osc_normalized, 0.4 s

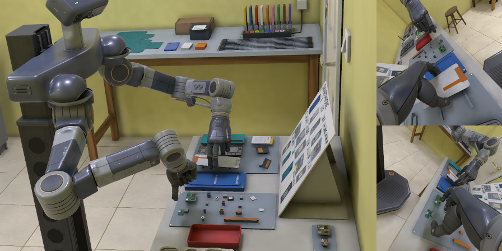R 371 -225 73, 0 2 -100, 1 100 2, 38, tips 16 9 116, 15 82 112, 6 43 75, -10 40 66, -21 39 60. L 443 31 46, -4 0 -100, -2 100 0, 69, tips 15 -4 124, 24 -88 125, 6 -89 125, -10 -42 56, -22 -42 51. Base. Camera 700 -1602 895, -19 90 -40, 98 17 -8

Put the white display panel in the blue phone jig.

[0.001, -0.002, -0.001, 0.000, 0.000, 0.000, 0.43, 0.000, 0.048, -0.001, 0.006, -0.053, -0.012, 0.000, -0.003, -0.020, 0.000, 0.002, -0.015, 0.000, -0.001, -0.015, 0.032, -0.360, -0.054, 0.002, 0.071, 0.020, -0.13, 0.000, 0.000, 0.000, 0.000, 0.000, 0.000, 0.000, 0.000, 0.000, 0.000, 0.000, 0.000, 0.000, 0.000, 0.000, 0.000, 0.000, 0.000]
